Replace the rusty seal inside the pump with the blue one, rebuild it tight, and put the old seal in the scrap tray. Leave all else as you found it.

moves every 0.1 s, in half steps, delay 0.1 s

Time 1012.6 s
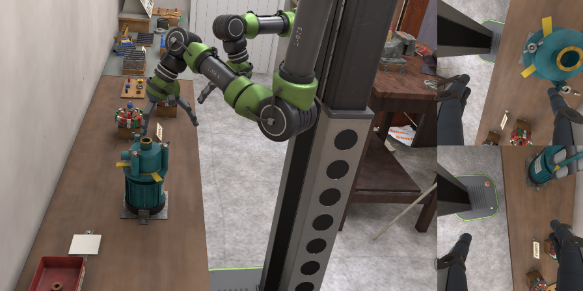C530 R517641552474595485405472490126t500425646i512574647m488574647e588575603 L478644517516599506406517469126t500573646i512426647m488426647e548601461

L505502472t500501500
L502502467
L493500465t500501499
L485500470
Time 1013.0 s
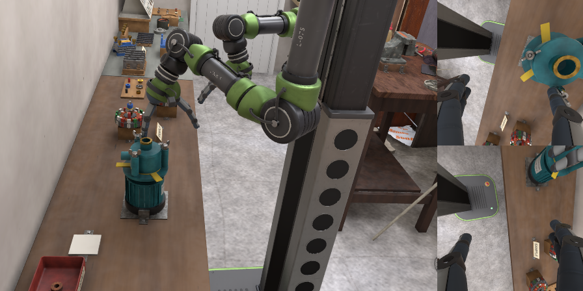C530 R517641552474595485405472490126t500425646i512574647m488574647e588575603 L479644514516598506406517470126t500573647i512426647m488426647e550601459

L478500479t500503498
L475500487t500505498
L472500497
L474498506t500506498
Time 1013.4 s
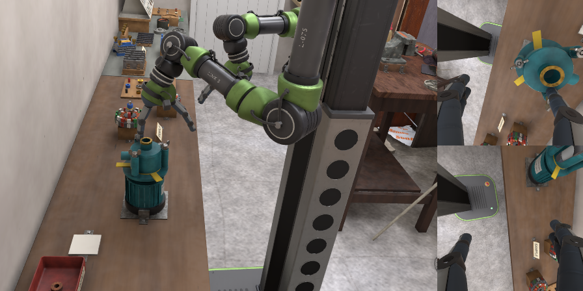C530 R517641552473595485405472490126t500425646i512574647m488574647e588575603 L476644510517598506406518469126t500571647i512426647m488426647e550601459

L478498517t500505498
L485498524
L493500530
L501500533
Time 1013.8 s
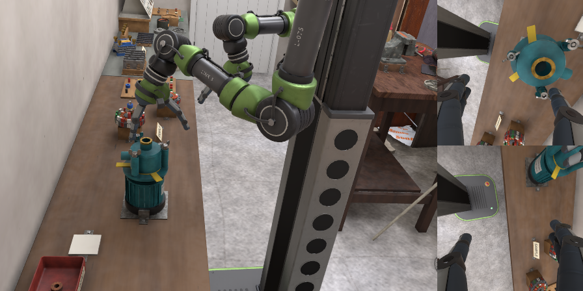C530 R517641552474595485405472490126t500425646i512574647m488574647e588575603 L472644512517598506407518469126t500576645i512426647m488426647e546601462

L510500531
L516498529t500499500
L522500521t500497501
L525500513t500496502
